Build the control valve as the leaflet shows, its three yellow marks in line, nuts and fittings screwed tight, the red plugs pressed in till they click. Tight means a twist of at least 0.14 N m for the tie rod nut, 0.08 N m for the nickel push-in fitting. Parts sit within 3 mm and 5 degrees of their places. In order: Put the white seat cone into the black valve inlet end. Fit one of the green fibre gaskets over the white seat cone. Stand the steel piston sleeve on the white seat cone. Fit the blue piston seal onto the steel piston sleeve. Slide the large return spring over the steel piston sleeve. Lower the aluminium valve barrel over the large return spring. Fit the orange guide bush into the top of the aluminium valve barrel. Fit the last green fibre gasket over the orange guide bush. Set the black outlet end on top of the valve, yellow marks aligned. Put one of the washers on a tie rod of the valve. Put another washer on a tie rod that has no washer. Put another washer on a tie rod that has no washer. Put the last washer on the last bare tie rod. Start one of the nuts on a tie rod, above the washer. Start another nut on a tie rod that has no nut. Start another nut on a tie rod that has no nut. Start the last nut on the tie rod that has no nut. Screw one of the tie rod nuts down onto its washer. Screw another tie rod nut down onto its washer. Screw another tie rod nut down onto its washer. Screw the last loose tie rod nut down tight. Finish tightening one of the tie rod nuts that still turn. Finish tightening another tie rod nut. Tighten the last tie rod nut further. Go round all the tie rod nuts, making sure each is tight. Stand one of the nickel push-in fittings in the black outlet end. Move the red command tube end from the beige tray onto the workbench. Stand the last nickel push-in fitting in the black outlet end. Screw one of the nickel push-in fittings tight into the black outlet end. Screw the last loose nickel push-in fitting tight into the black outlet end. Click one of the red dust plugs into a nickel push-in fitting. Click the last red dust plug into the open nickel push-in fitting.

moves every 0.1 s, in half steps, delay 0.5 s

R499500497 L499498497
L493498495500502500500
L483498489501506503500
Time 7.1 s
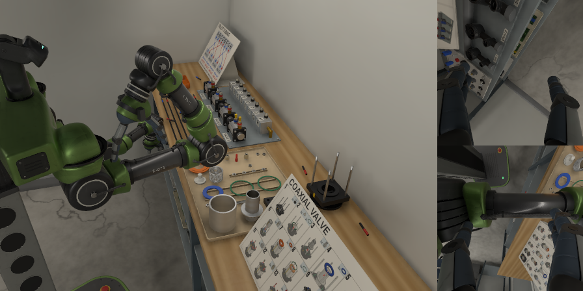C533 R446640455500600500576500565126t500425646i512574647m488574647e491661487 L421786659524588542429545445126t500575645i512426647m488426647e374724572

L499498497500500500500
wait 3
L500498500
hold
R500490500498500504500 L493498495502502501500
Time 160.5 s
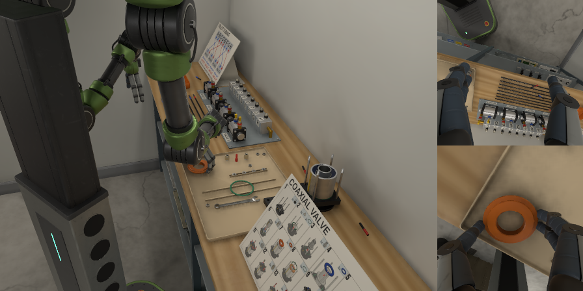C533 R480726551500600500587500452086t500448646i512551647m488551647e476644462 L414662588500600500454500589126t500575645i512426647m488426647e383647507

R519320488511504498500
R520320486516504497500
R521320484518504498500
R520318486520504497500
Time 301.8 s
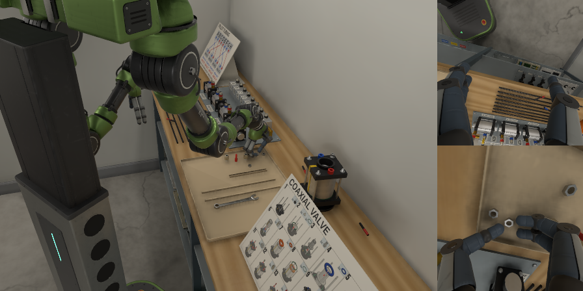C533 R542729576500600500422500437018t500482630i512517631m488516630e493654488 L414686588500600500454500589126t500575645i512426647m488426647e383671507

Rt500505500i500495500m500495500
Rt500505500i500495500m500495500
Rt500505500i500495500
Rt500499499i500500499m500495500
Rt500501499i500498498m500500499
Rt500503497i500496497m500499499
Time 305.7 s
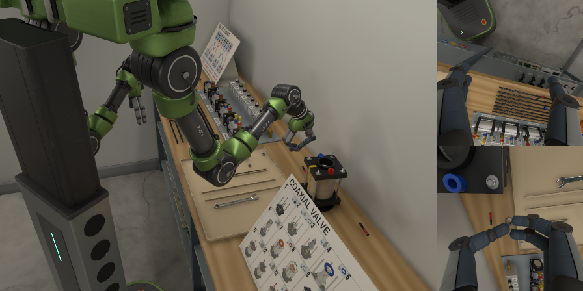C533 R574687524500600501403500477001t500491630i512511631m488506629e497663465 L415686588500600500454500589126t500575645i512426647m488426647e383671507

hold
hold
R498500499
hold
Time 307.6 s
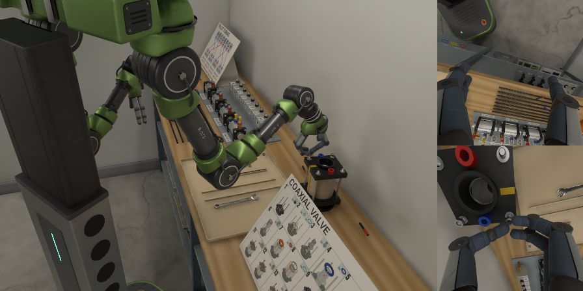C533 R580685513499600502401499485002t500490630i512511631m488507630e500663462 L415686588500600500454500589126t500575645i512426647m488426647e383671507

R498498499503500499500
R498500499
R498502499504500500500
R498504499
R499506497
R499506497
R499508497
R498508499
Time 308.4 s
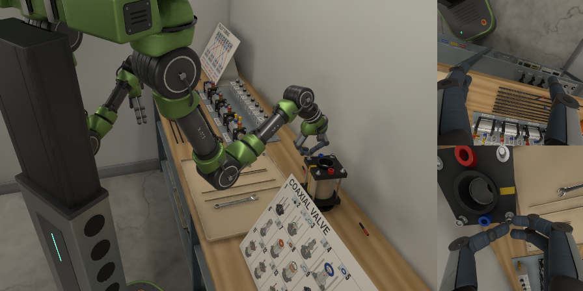C533 R580685513499600503401500485002t500490630i512511631m488507630e500663461 L415686588500600500454500589126t500575645i512426647m488426647e383671507

hold
hold
hold
Rt500503498
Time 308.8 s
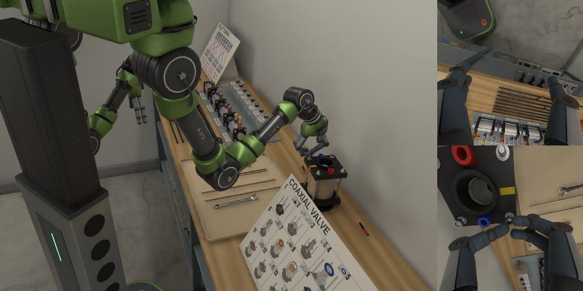C533 R580686513499600504401500485002t500490630i512511631m488507630e499664461 L415686588500600500454500589126t500575645i512426647m488426647e383671507

Ri500495498m500500499
Rm500499499
hold
Rt500504498
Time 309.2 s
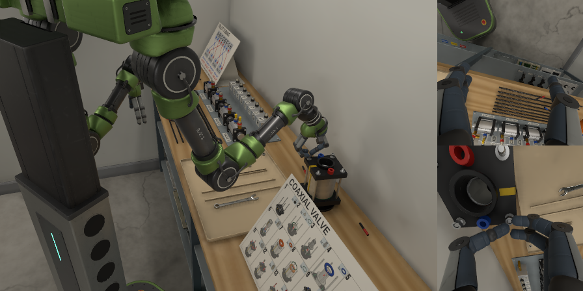C533 R580687513500600504401500485001t500491630i512511631m488507630e499664461 L415686588500600500454500589126t500575645i512426647m488426647e383671507

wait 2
R498500499500524500500
R500500500500550500500
R503500499500584500500
R503500499500606500500
R503500499500618500500
R503500497500614500500
R503500499499584497500
R501500498
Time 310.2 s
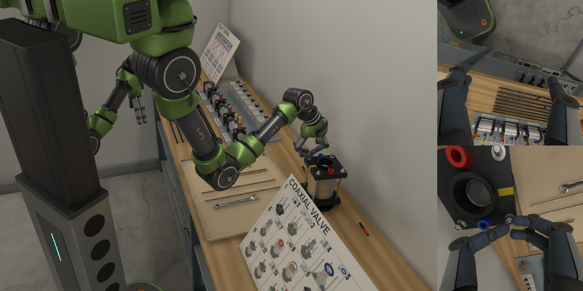C533 R580687513500600504400500495001t500491629i512511631m488506629e499664462 L415686588500600500454500589126t500575645i512426647m488426647e383671507

R498500499498522499500
hold
hold
hold
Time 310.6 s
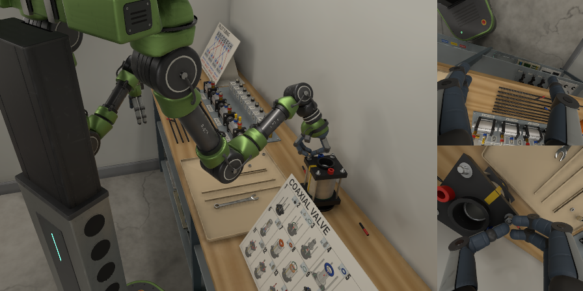C533 R581687513501600504409499542001t500491630i512511631m488506629e503661467 L415686588500600500454500589126t500575645i512426647m488426647e383671507

Rt500503498i500496498
R498498499t500501499i500499499
R498494499t500499500i500501500m500501500
R496488499501502498500t500498500i500503500m500503500
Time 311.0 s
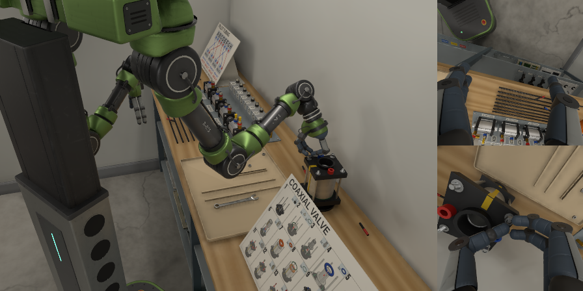C533 R582687513503600503425500566001t500491630i512511631m488506629e505659469 L415686588500600500454500589126t500575645i512426647m488426647e383671507

R494478504505512493500t500496500i500504500m500504500
R490474509509522488500t500492500i500507500m500509501
R486476516515534482500i500504500m500508501
R484484520521542478500
R482490521526546476500i500500499
R482494521529548472500m500502500
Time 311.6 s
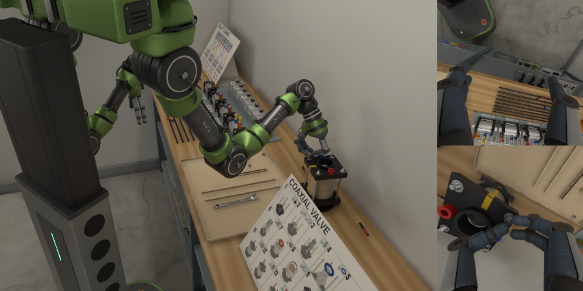C533 R582686513503600503426500567004t500489629i512512631m488508629e505659470 L415686588500600500454500589126t500575645i512426647m488426647e383671507

R481496523533548474500
R482498521537550475500
R483500523541548477500
R481502523544548478500
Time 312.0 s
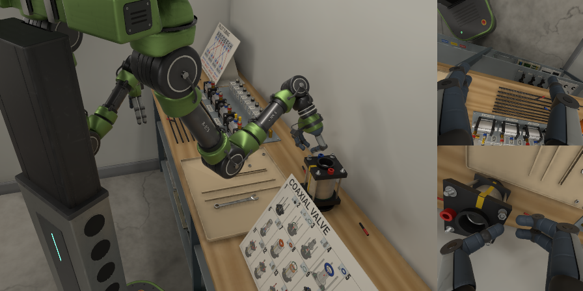C533 R580683516511599508436501577017t500482629i512517631m488515630e503659470 L415686588500600500454500589126t500575645i512426647m488426647e383671507

R483500523547546481500
R481500523549546484500
R481500523549544488500
R482502525552544492500
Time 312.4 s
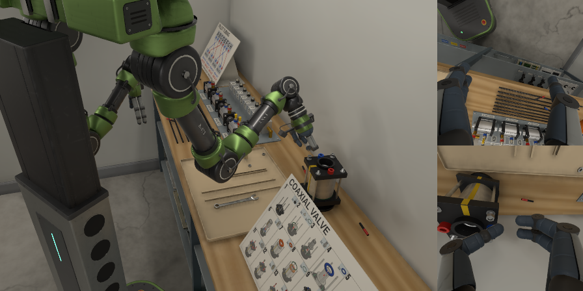C533 R578682520531593521460492592018t500482630i512517630m488517630e498662468 L415686588500600500454500589126t500575645i512426647m488426647e383671507

R479502533562550499500
R474502542571560509500
R470500546575566521500
R469498550575570534500
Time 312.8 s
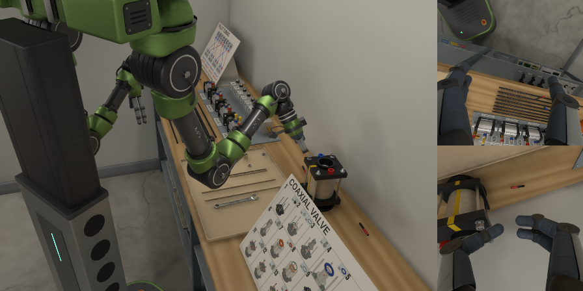C533 R576683524545584532480475595018t500482630i512517630m488517630e493665464 L415686588500600500454500589126t500575645i512426647m488426647e383671507

R471498551571570543500
R471498551569570551500
R472498554562570557500
R472498554556570561500
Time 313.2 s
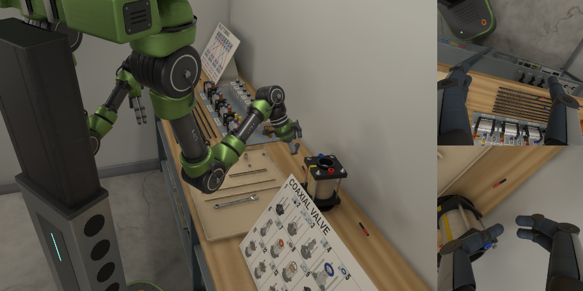C533 R573683530558569543507443582018t500482630i512517630m488517630e489667461 L415686588500600500454500589126t500575645i512426647m488426647e383671507

R472498554550572566500
R472496554543576567500
R472496554534580570500
R471498555524584573500
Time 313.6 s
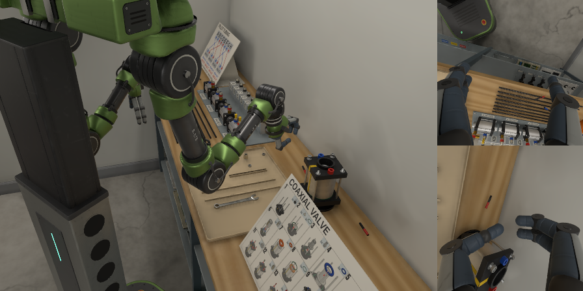C533 R569683537560565547542425551018t500482630i512517630m488517630e489666461 L415686588500600500454500589126t500575645i512426647m488426647e383671507

R473512556512588571500
R473534556505592568500
R473574556497592561500
R472608552493592555500
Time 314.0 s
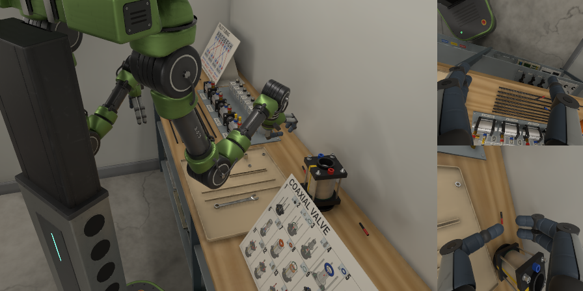C533 R564683547555572542580439501018t500482630i512517630m488517630e493665464 L415686588500600500454500589126t500575645i512426647m488426647e383671507

R477616545486580544500
R481606535479568535500
R485592529473558528500
R488586526469552525500
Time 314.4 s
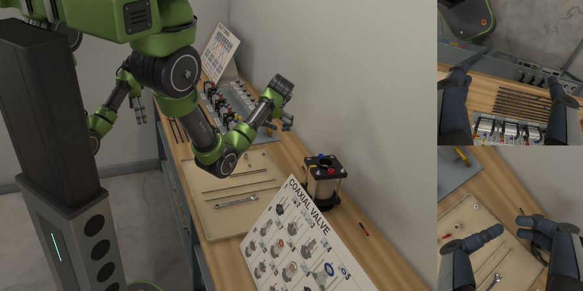C533 R561685554543586528587468463018t500482630i512517630m488517630e498661471 L415686588500600500454500589126t500575645i512426647m488426647e383671507

R489584524472548519500
R490582522475542514500
R491564514484530509500
R493542506
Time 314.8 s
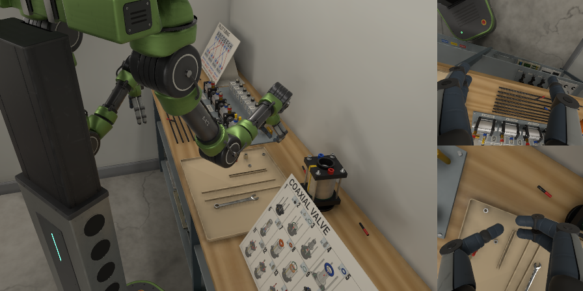C533 R557701562526596505568486428018t500482630i512517630m488517630e501657478 L415686588500600500454500589126t500575645i512426647m488426647e383671507

hold
hold
hold
hold
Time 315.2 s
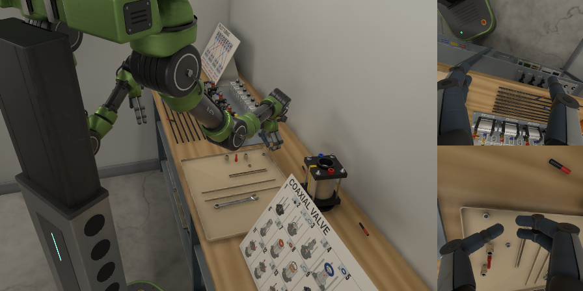C533 R555715565513598484549480415018t500482630i512517630m488517630e506648489 L415686588500600500454500589126t500575645i512426647m488426647e383671507

hold
R499504497
R499508497
R497516497
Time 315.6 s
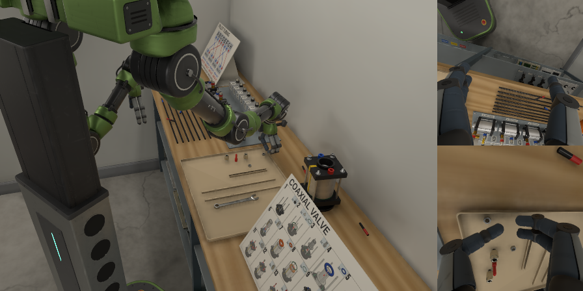C533 R554720566509598480543478412018t500482630i512517630m488517630e508645492 L414686588500600500454500589126t500575645i512426647m488426647e383671507

R499518497499500497500
R496518499
R498514499
R497508497
R496502492
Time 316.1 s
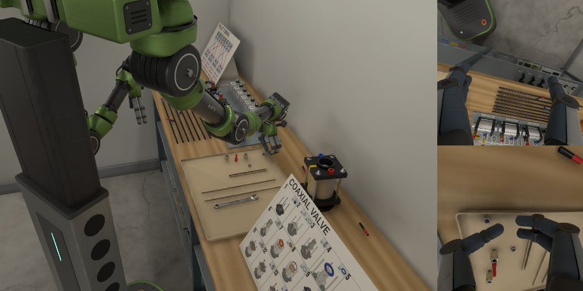C533 R554721566509598480543478412018t500482630i512517630m488517630e508645492 L415686588500600500454500589126t500575645i512426647m488426647e383671507

R492500486
R489498479
R486500474
R486498474
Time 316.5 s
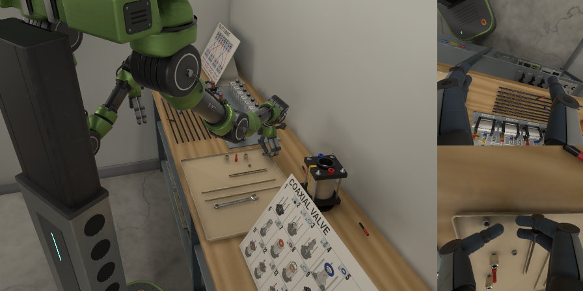C533 R554724566510597479543477413018t500482630i512517630m488517630e508644493 L415686588500600500454500589126t500575645i512426647m488426647e383671507

R487496476
R491492484
R493484489
R496472494
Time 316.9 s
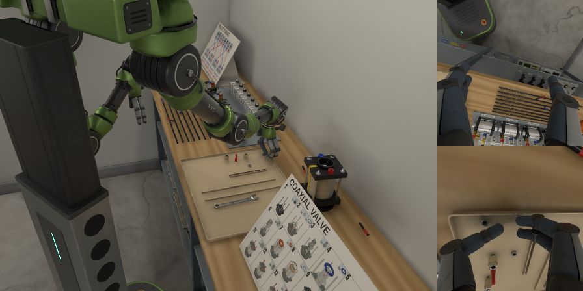C533 R553724565510597479543477413018t500482630i512517630m488517630e507646492 L415686588500600500454500589126t500575645i512426647m488426647e383671507

R498468495
R497470497
R499480497
R499488497
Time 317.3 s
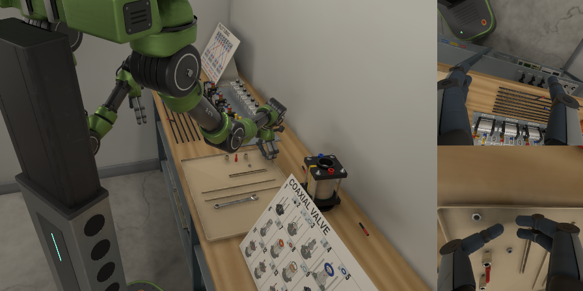C533 R551724562510597480543477413018t500482630i512517630m488517630e504650488 L414686588500600500454500589126t500575645i512426647m488426647e383671507

hold
hold
hold
R494496504506506502500
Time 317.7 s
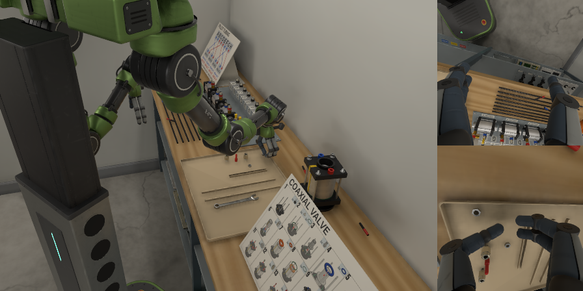C533 R551721561510597480543477413018t500482630i512517630m488517630e503651486 L415686588500600500454500589126t500575645i512426647m488426647e383671507

R489496513513510505500
R482496525524518509500
R477494534532524512500
R474496535532526512500
R479496528526522510500
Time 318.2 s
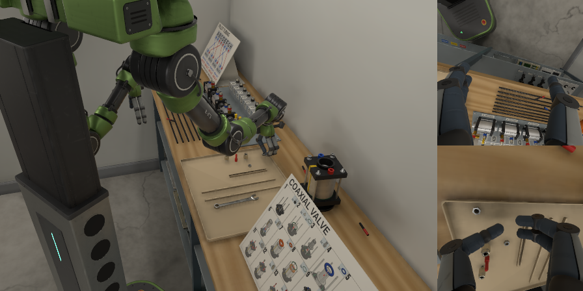C533 R551719561510597479543477413018t500482630i512517630m488517630e503651486 L415686588500600500454500589126t500575645i512426647m488426647e383671507

R485498518517514506500
hold
R497498503
hold
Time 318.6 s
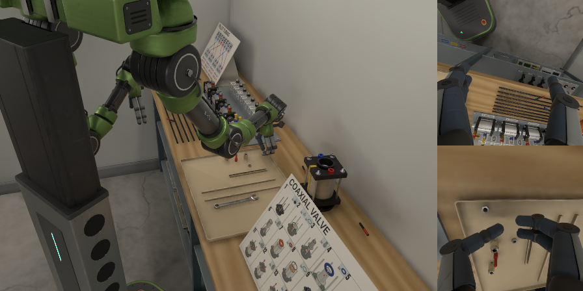C533 R549719565506599488537487408018t500482630i512517630m488517630e502653484 L415686588500600500454500589126t500575645i512426647m488426647e383671507

hold
hold
hold
R503498497496506500500t500492500i500509500m500509500
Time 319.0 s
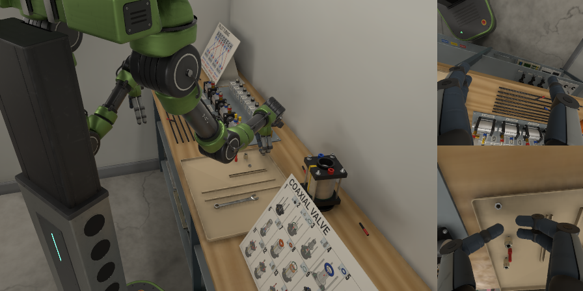C533 R546718569501600499528499404018t500482630i512517630m488517630e501655482 L414686588500600500454500589126t500575645i512426647m488426647e383671507

R507498492487510500500t500483503i500517503m500517503
R515498488476520495500t500480508i500519507m500518507
R523498485468524495500t500486507i500514507m500513507
R523502485469526493500i500508505m500508505
R519506488474520495500
R510510491482514496500
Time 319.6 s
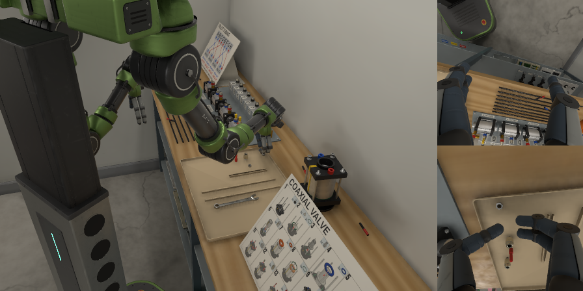C533 R546718569500600499527499404021t500480630i512518630m488518630e501655482 L415686588500600500454500589126t500575645i512426647m488426647e383671507

R504508495
R501506496
hold
hold
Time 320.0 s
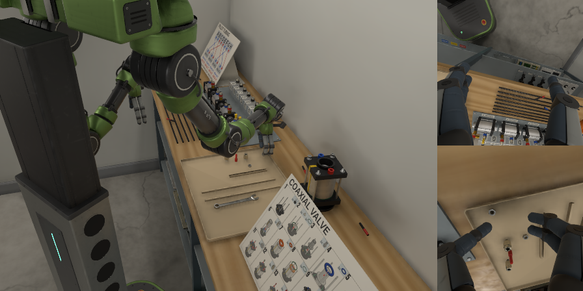C533 R549719567501599485516485402058t500461637i512537638m488536638e503652486 L415686588500600500454500589126t500575645i512426647m488426647e383671507

hold
hold
hold
hold
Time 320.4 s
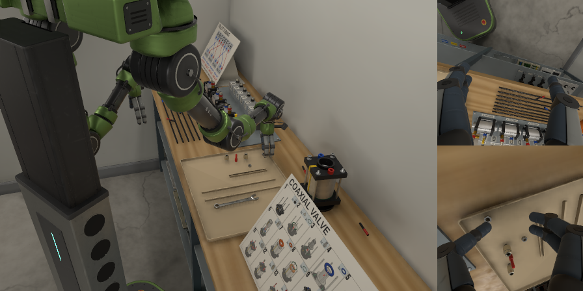C533 R551720566502598478510478403060t500461637i512538639m488538638e504649489 L415686588500600500454500589126t500575645i512426647m488426647e383671507

R499504497
R499510497
R499516497
R499518497
R499516497
R499512497
R496506492
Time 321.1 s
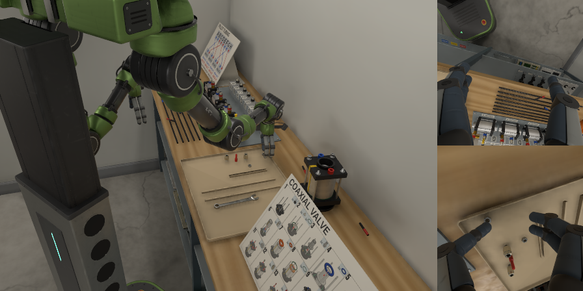C533 R551721566502597478510478403060t500461637i512538639m488538638e504649490 L414686588500600500454500589126t500575645i512426647m488426647e383671507

R492502486
R489500477
R485500471500498500500
R484500468t500499501
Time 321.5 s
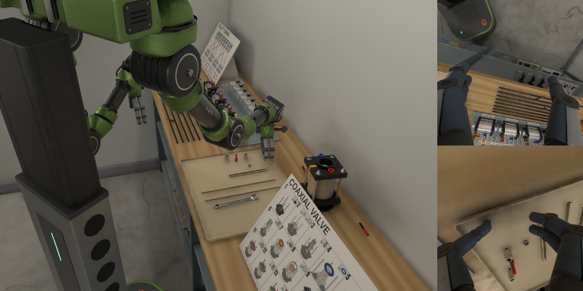C533 R551723566502597478510477403060t500461637i512538639m488538638e504649490 L415686588500600500454500589126t500575645i512426647m488426647e383671507

R482500468
R483500470500500500500
R486498475
R491488484
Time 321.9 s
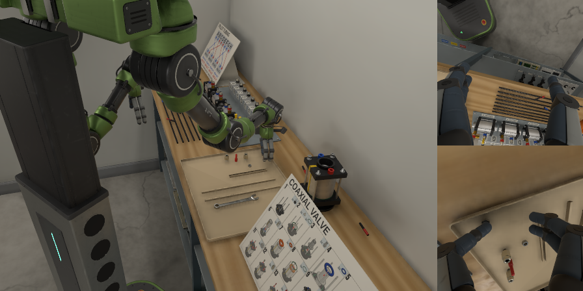C533 R550724564502598478510478403060t500461637i512538639m488538638e503650488 L414686588500600500454500589126t500575645i512426647m488426647e383671507

R495476490
R498468495t500501500
R499468497
R499476497
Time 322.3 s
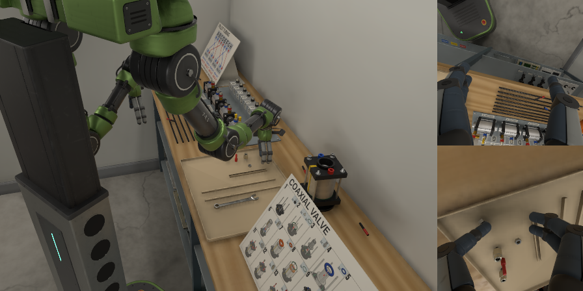C533 R547724560502598479511478403061t500460638i512538639m488538638e500654484 L414686588500600500454500589126t500575645i512426647m488426647e383671507

hold
hold
hold
R498498499
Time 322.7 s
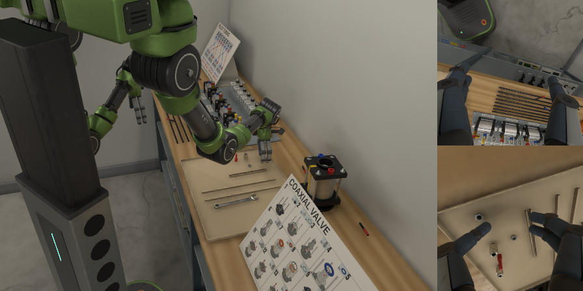C533 R547721558502598478510478403061t500460638i512538639m488538638e499656481 L415686588500600500454500589126t500575645i512426647m488426647e383671507

hold
Rt500504494i500496494m500495494
R496498505506502500500t500512491i500488492m500488492
R494496515513506500500i500488493m500488493
R491496529525510501500t500510496i500489497m500490497
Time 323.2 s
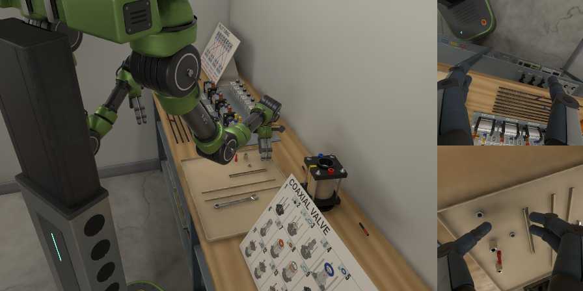C533 R547719558502598478510478403060t500461638i512538639m488538638e499656481 L415686588500600500454500589126t500575645i512426647m488426647e383671507

R489494541532512501500t500510499i500490499m500489499
R487496540533512502500t500505500i500495500m500495500
R489496534527510502500t500505500i500495500m500495500
R492498521519508501500t500502499i500498499m500499499
Rt500508496i500494497m500494497
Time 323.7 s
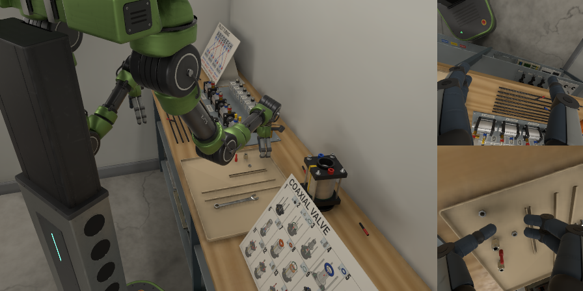C533 R546719560502598482509481402039t500471630i512527631m488527631e499656481 L415686588500600500454500589126t500575645i512426647m488426647e383671507

Rt500502499i500498499m500499499
R498498499502500501500t500506497i500495498m500495498
Rt500499503i500500502m500500502
Rt500502500i500498500m500498500
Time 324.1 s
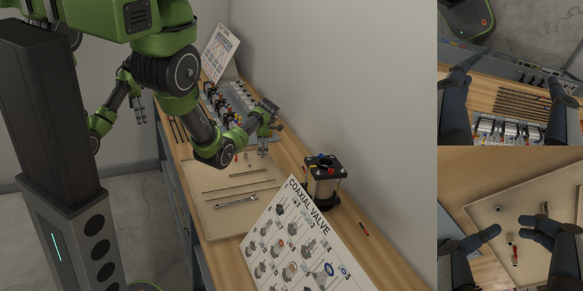C533 R545718566500600497503497400024t500479629i512520631m488520631e497658478 L414686588500600500454500589126t500575645i512426647m488426647e383671507

Rt500498503i500502502m500501502
hold
Rt500498501
hold
hold
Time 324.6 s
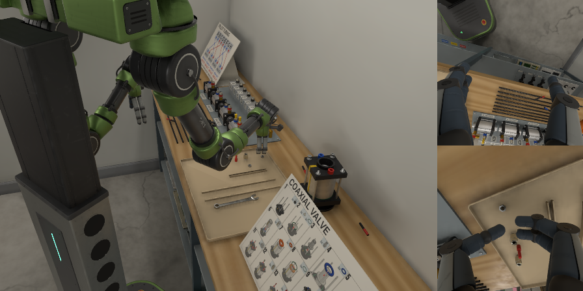C533 R544718567500600500502500400015t500484628i512516630m488516629e496659477 L415686588500600500454500589126t500575645i512426647m488426647e383671507

R502504505500504500500
R507510511500510500500
R511524517500514500500
R513538517500518500500
R510548514
R506550507
R503540503501504498500
R500526500
